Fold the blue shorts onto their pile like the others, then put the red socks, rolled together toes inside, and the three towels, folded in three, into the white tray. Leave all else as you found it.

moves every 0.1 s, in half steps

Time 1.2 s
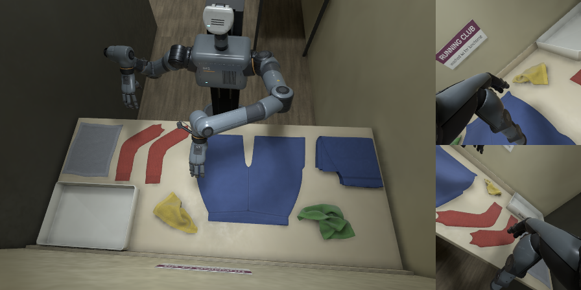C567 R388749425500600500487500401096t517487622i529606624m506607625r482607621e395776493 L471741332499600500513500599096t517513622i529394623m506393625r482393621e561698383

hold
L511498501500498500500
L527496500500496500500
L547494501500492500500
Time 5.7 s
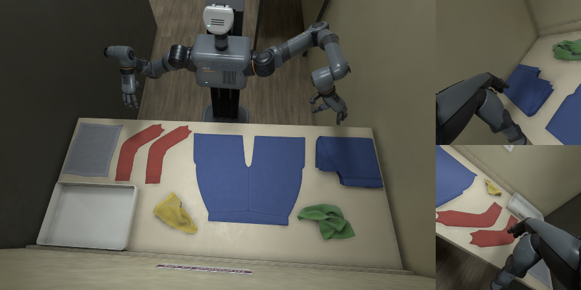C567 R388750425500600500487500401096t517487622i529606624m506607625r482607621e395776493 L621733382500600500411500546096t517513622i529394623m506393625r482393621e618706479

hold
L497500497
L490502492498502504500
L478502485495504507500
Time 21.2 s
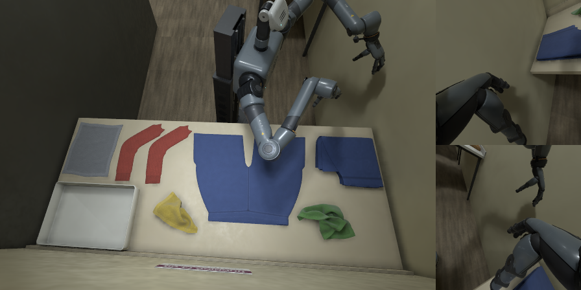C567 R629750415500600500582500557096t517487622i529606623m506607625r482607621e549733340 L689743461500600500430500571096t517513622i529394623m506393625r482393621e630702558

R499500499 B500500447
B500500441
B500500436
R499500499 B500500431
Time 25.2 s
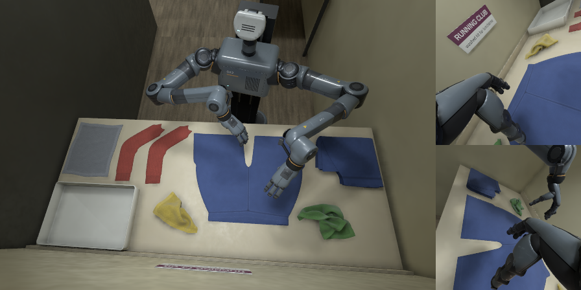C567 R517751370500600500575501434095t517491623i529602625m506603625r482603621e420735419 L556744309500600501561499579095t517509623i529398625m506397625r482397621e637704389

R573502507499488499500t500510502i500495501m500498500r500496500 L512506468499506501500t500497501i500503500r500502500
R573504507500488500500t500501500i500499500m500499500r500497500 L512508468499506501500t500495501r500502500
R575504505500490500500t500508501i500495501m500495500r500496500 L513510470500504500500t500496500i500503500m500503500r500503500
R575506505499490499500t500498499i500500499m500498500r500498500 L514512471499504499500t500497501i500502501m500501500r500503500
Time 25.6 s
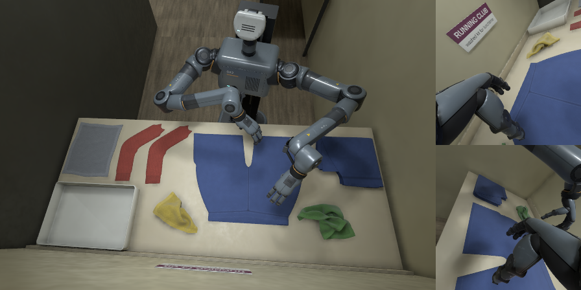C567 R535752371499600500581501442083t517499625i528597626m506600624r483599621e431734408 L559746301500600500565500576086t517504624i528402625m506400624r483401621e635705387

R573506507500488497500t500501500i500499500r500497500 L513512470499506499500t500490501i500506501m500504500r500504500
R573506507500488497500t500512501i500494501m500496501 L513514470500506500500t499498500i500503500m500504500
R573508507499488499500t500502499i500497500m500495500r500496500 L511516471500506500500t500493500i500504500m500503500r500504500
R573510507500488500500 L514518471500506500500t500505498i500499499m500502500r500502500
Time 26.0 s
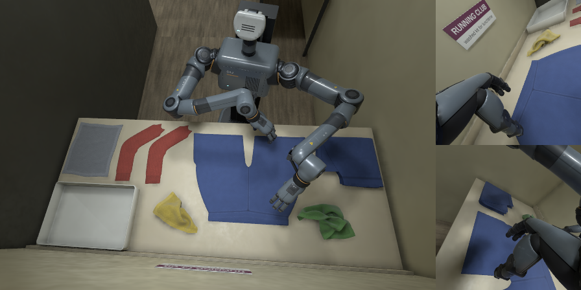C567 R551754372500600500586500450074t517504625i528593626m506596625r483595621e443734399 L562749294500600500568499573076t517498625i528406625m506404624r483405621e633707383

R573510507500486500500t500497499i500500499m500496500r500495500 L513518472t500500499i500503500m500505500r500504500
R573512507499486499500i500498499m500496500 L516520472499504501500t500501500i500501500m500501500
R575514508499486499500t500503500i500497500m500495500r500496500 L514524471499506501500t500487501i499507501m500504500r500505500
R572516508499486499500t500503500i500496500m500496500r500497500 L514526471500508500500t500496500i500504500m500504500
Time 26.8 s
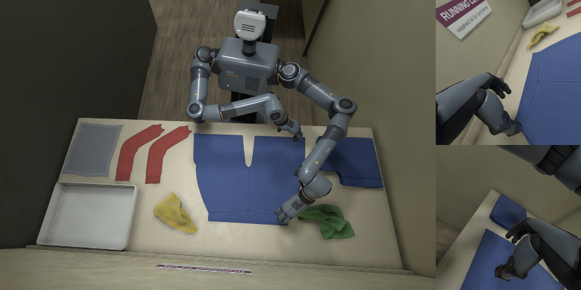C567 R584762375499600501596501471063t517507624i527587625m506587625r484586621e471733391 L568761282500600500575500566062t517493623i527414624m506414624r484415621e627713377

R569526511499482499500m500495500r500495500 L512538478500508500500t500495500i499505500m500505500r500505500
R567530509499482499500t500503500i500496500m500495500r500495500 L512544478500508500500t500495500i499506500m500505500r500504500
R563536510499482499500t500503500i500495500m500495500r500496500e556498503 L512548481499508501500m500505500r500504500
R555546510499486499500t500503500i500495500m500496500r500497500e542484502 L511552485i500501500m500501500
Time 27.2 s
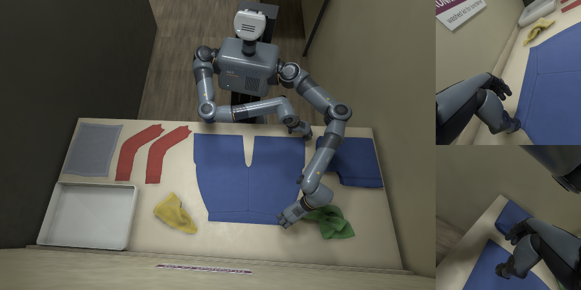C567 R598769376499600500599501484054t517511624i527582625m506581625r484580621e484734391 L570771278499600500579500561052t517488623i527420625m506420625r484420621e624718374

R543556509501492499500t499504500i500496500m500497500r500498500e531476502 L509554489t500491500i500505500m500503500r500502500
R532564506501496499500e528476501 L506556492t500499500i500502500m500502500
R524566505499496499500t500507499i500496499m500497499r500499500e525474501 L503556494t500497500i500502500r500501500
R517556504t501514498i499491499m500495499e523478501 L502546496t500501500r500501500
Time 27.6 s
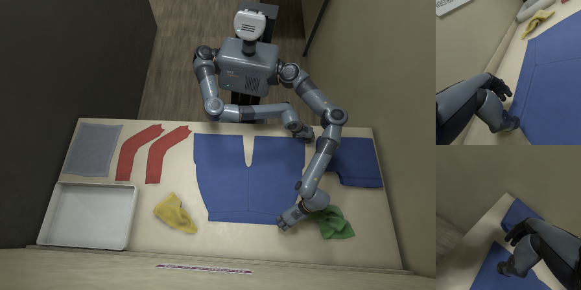C567 R605783378500600500599500488044t517517623i526577624m506577624r485579621e491728391 L572784276499600500579500561046t517484624i526422625m506422625r485421621e622723372

R511540503500498500500t500501500i500499500m500499500e518484502 L503532497
R506520503i500503501m500502501e510490502 L500516500
L500504500
Rt500497500i500502500
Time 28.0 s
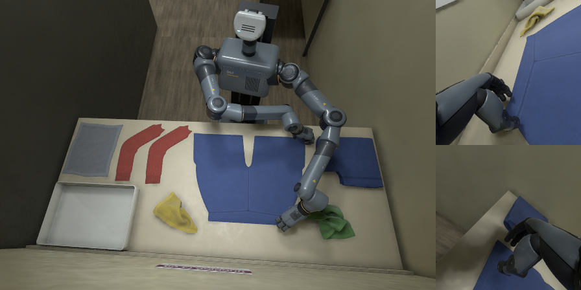C567 R606787378499600500599501489044t517517624i526578625m506578625r485579621e494726392 L572787276499600500579501561046t517484624i526422625m506422625r485422621e621725372

hold
R500502500 L500500500
R499510501 L501508501
R496518501 L501518501
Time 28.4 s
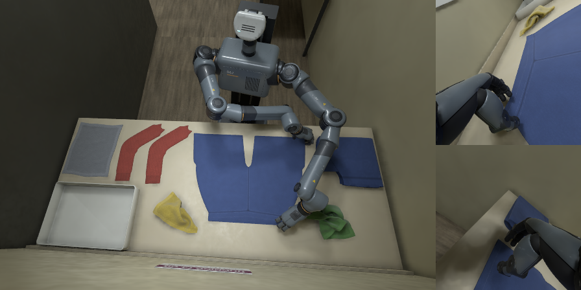C567 R606788378499600500599501489046t517516623i526578625m506578625r485579621e494726392 L572787276499600500579501561046t517484624i526422625m506422625r485422621e621725372

R494520503 L497522500
R493520501 L497520500
R496516501 L497516500
R500510500 L499510501
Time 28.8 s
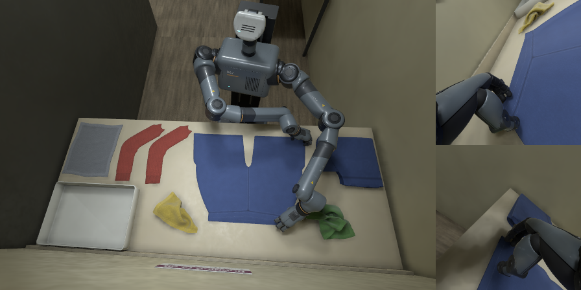C567 R605792378500600500599500489046t517516623i526578625m506578625r485579621e493728392 L572792275500600500579500561046t517484624i526422625m506422625r485422621e621727371

R500506500 L499506501
R500506500 L501506501
R500506500 L500506500
R500506500 L500506500
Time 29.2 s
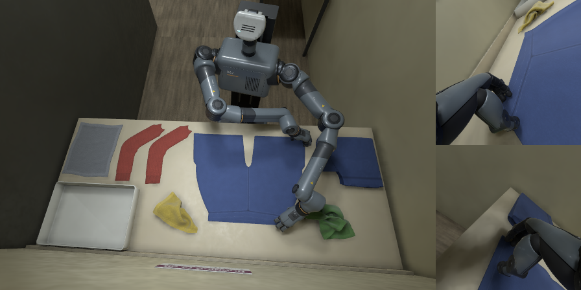C567 R605793378499600500599501489046t517516623i526578625m506578625r485579621e493729392 L572793276499600500579501561046t517484624i526422625m506422625r485422621e620728371

R500506500 L500506500
R500506500 L500506500
R500506500 L500508500
R500506500 Li500499500
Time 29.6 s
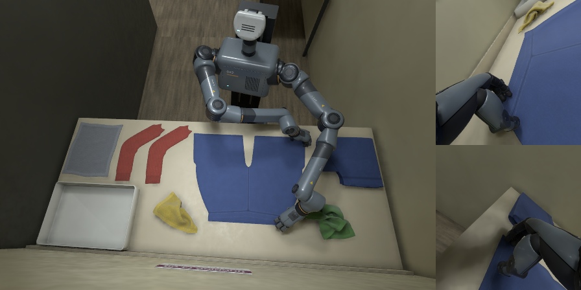C567 R605794378500600500599500489046t517516623i526578625m506578625r485579621e493730392 L571794275499600499579501562045t517484624i526423624m506422624r485422621e620728371

R500508500
L501508501
Rm500501500 L499508501
Li500499501
L500510500t499500500
R499506499501500499500 L500510500m500499501
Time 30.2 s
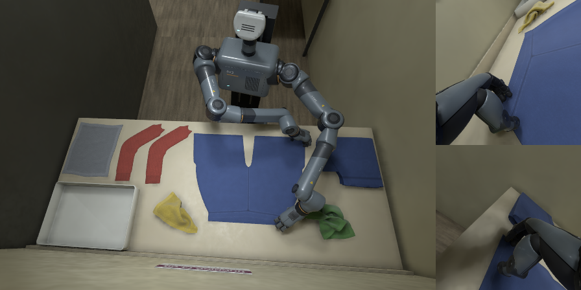C567 R605795378500600499599500489046t516515623i526578625m506578624r485579621e493730392 L571794276499600499579502562045t517485624i526423625m506422624r485422621e620729371

Li500498500
hold
R500506500 Li500497500
hold
Rt501502500i500498500m500498500r500497500 Lt500498500i500501500m500501500r500502500
R497506500t501508500i500496500r501494500 L497510500t501494500i500503500m500502500r501507500
Rt501518497i499491499m500495499 Lt501485498i499508499m500504499
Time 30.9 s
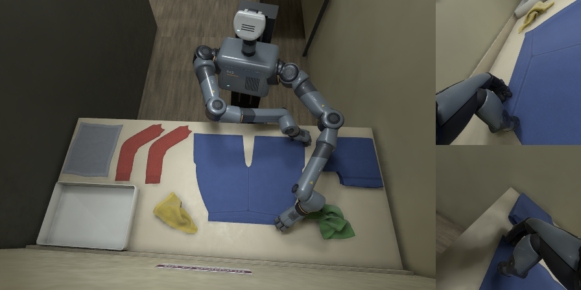C567 R605795378500600500599500489044t516517623i526576625m506577624r485576621e493730392 L571794275499600499579502562043t517483624i526424625m506424624r485424621e620729371

R494508500t503530493i499484497m500492498r500495500 L497510500503502497500t502474494i499514497m500507498r500505500
Rt504534488i498481495m500489497r500496500 L499510499t503467489i498519495m500511497r500504500
R497506500t503523492i499485496m500490498r501494500 L500508497501500499500t502475491i499516496m500510498r500505500
R497504500t501508498i499493499m500493500r501493500 Lt501490497i499509499m500507500r501506500
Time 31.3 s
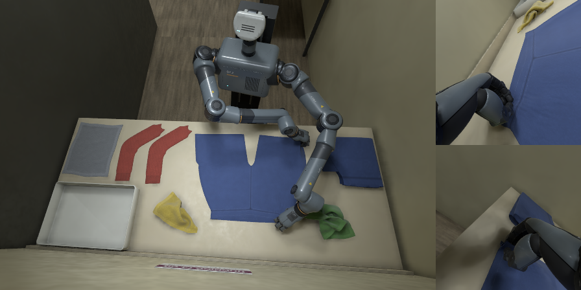C567 R604795378501600500599499489002t518545617i525561622m506566622r485569621e492730392 L570794275500600500579500561000t519452615i525441621m506435621r485431621e619729371

R496504501t500500502i500495500m500496501r501494500 L499504499t498523508i501489504m500496503r500499500
R496506501t500498502i500496500r500495500 L497506500t498521508i501491504m500496504r500501500
R494508500t500496503i500497500m500498501r500495500 L496508498r500499500
R493508498t499495503i500498500 Lt499505502i500497502m500500502r500503500
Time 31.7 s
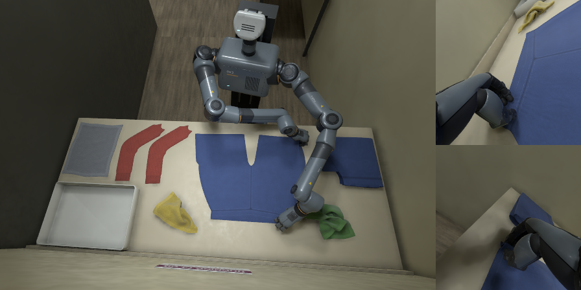C567 R604795379501600500599499489003t518543619i525561623m506563623r486562621e491730391 L570794275499600499579501561017t517469623i525437624m506435624r486433621e619729370

R493508498r500497500 L494512497t500498500i500499500m500499500r501506500
R493508498t500499501i500498500m500498500r500497500 Lt501491498i500503499m500501499r501507500
R493508498t500504499i500495499m500497500 L496512498t501483495i499507498m500503499
R493508498t501508497i499494498m500496499r500498500 L496510498t503476491i499511496m500506498
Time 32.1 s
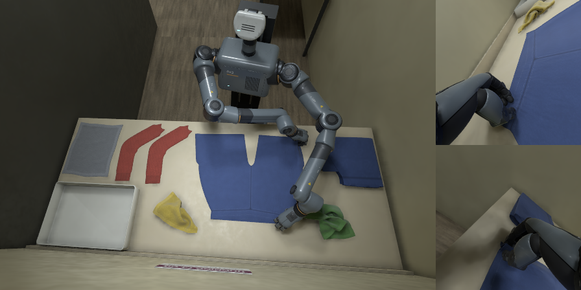C567 R603795379501600500599499489004t518540621i525560623m506562623r486559621e490730391 L570794275500600500579501561011t517465622i525439623m506436623r486439621e618729370

R493508498t502516493i499489496m500494498r500498500 L496510498t503473487i499514494m500508497
R493508498t503520491i499487495m500493498 L497508497t503480490i499512495m500507498r500501500
R493506498t503524488i499484494m500492497 Lr500502500
R493508498t504524487i499483493m500491497 L497508497t504483491i499513495m500504499r500502500
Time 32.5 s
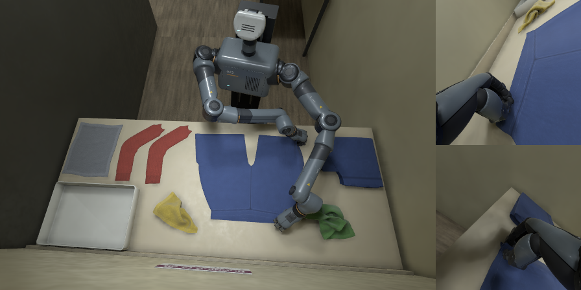C567 R602795379501600500599499489001t518542620i525559623m506560623r487557621e489730391 L569794274500600500579501561000t517450618i524444622m506443622r486441621e617729370

R493508498t504525487r500499500 Lt504482490i499514495m500505499r500503500
R500500497500500500500i499482493m500490497r500498500 L501502499500500500500t500509506i500497503m500499503r500505500
Li500498503m500500503r500505500
R501502499t504526486i498481492m500490496 Lt501506505i500500502m500502502r500505500
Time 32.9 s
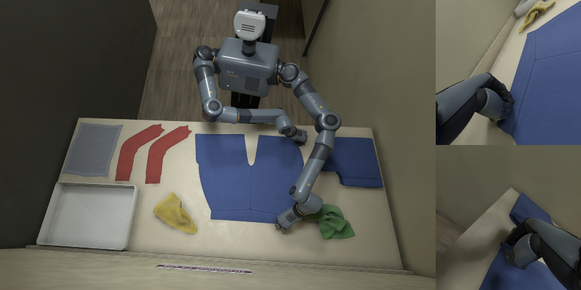C567 R602795379501600500599499489000t518542621i525558624m506559624r487555621e489730391 L569794274499600499579501561000t516456622i524444624m506444624r487446621e617729370

Rt504527486m500489496r500498500 Lt501499502i500503501m500504501r500505500
Ri498481492 Lt500496500i500504500m500505500r500505500
Li500505500m500506500
Ri498480492 L501506501i499506499m500506499
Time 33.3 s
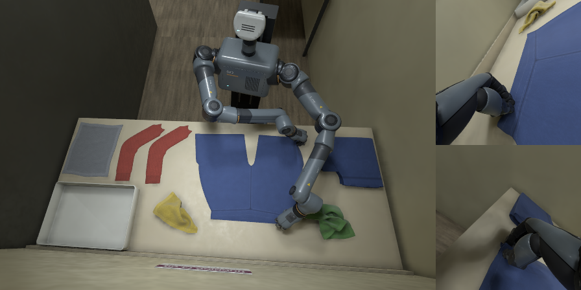C567 R602795379501600500599499489000t518542621i525558624m506559624r487554621e489730391 L568794274499600499579501561000t516457624i524446625m506448625r487451621e617729370

Rt504528485m500489495 L501504501
L500500500t503483494i499510496m500505497
Ri498480491r500499499 L500496500t503477492i499512495m500505497
Rt504529485 L500494500t502485495i499507497m500501498r500498500
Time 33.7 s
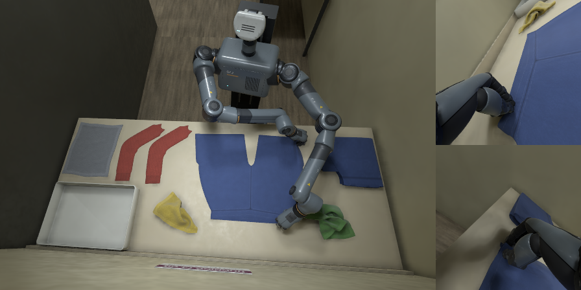C567 R602795379501600500599499489000t517542621i524558624m506559624r487554621e489730391 L568793274499600500579501561000t516456624i524448625m506451625r487452621e618729370

L500490500t502496498i500503498m500499499r500497500
Rr500499500 L500490500t501509499i501495499m500492500r499493499
Rm500488495 L501492499501504499500t501504500i500501500m500499500r500496500
L504496502503508497500t500508500i500496500m500494500r499493500
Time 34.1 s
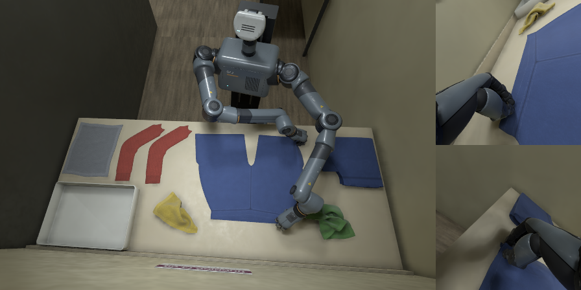C567 R602795379501600500599499489000t517542621i524558624m506559624r487553621e489730391 L569791274500600500580500561000t517460623i524445625m506445625r487447620e618728370

L506498503503510497500t500504500m500498500
L507500502502508496500t500509500i501491500m500492500r499491500
L510500502502506496500t500502500i500498500m500498500r500498500
L508500503503506497500t500506500i501494500m500494500r500494500
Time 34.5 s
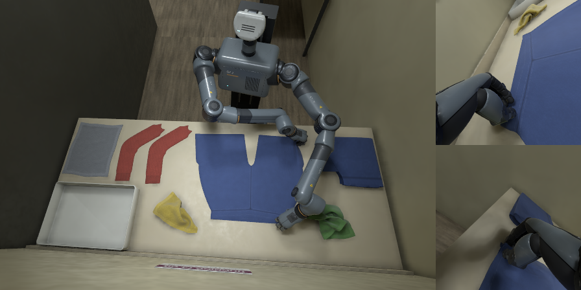C567 R602795379501600500599499489000t517542621i524558624m506559625r487553621e489730391 L570791275503600502583497556011t517467624i525439625m506440625r486439621e616728369

L508500503503506497500t500502500i500498500m500498500r500498500
L508500503501506499500t500508500i501492500m500493500r499493500
L508500503501504499500t500502500i500498500m500498500r500498500
L507500502501502499500t500507500i501494500m500494500r499494500
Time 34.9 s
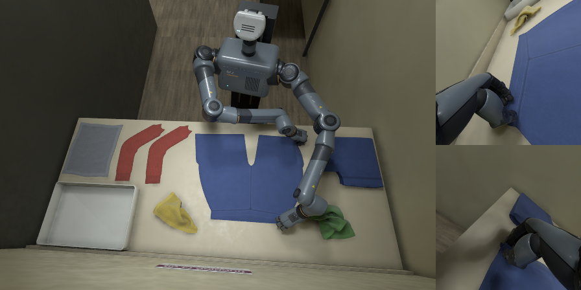C567 R602795379501600500599499489000t517542621i524558624m506559625r487553621e489730391 L572791275504600503585495552022t517472624i525434625m506434625r486434621e616729369

L504500502t500510500i501490500m500490500r499490500
L501500501500502500500t500515500i501485500m500485500r499485500
Lt500512500i501488500m500488500r499488500
hold
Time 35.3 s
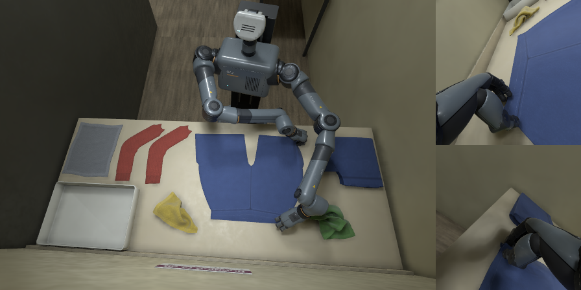C567 R602795379501600500599499489000t517542621i524558624m506559625r487553621e489730391 L573791276504600503586495551045t517483624i526422625m506422625r485422621e616729369

hold
hold
L500504500
L500514500
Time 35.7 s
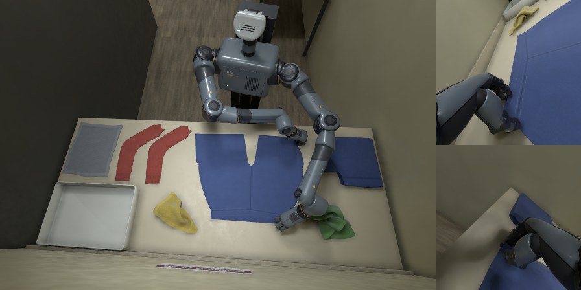C567 R602795379501600500599499489000t517542621i524558624m506559625r487553621e489730391 L573792276505600503586495551053t516488624i527418625m506418625r484418621e616729369

L500522500
L500518500
L501514501
hold
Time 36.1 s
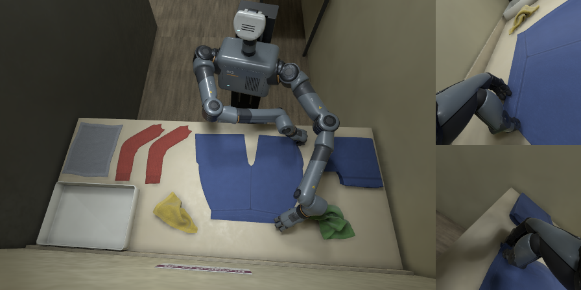C567 R602795379501600500599499489000t517542621i524558624m506559625r487553621e489730391 L573793276504600502586496551053t516488624i527419625m506418625r484418621e616730369

Li500499500
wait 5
L503514500i500498500
hold
L501514501502500496500
Ri498479491
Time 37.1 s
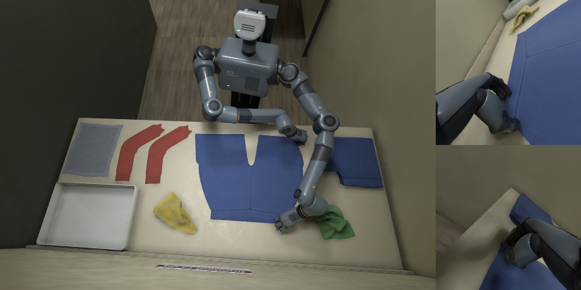C567 R602795379501600500599499489000t517542621i524558624m506559625r487553621e489730391 L573793276503600502586496551053t516488624i527418624m506418625r484418621e616730369

Lm500499500
Li500498501
hold
Rr500499500 Li500500501r500503500
L501514499t501492500i500504500m500502500r501506500
Lt501485498i499508499m500504499
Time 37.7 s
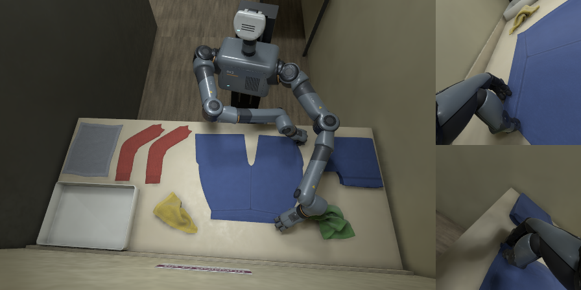C567 R602794379501600500599499489000t517542622i524558624m506559625r487552621e489730391 L573793276504600502586496551052t517487624i527419625m506418624r485421621e616730369

Lt501480497i499511499m500506499r500504500
L503512500t501485497i499511499m500507499r500504500
Lt500493499m500506500r501506500
L503512500t500500501
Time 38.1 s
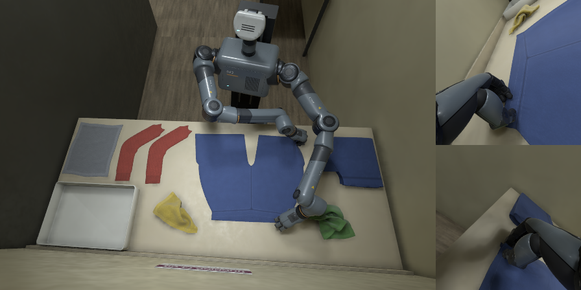C567 R602794379501600500599499489000t517542622i524558624m506559625r487552621e489730391 L572794275504600502586495551024t518468621i526430624m506426623r485427621e615730368

L503512500t500505501i500500501r500502500
L503512500t499510502i500496501m500499501r500497500
Lt499512502i501494501m500497501r500495500
hold
